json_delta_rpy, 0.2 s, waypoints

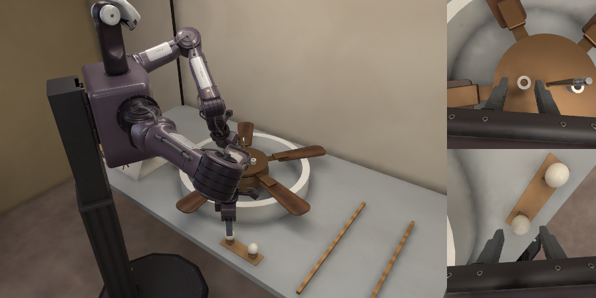R 287 -283 89, 0 0 -100, -43 -90 0, 54. L 465 73 151, 43 26 -87, 52 -85 1, 41. Base. Camera -54 -1084 944, 33 78 -53, 91 -41 -4

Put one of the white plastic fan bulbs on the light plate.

{"right": {"position": {"x": -0.3, "y": -0.2, "z": -23.5}, "rotation": {"roll": 0.1, "pitch": 0.1, "yaw": -0.5}}, "left": {"position": {"x": -7.7, "y": 23.7, "z": 32.6}, "rotation": {"roll": -0.8, "pitch": -0.7, "yaw": 0.0}}, "base": {"forward": 0.0, "left": -0.1, "turn_left": 0.0}}
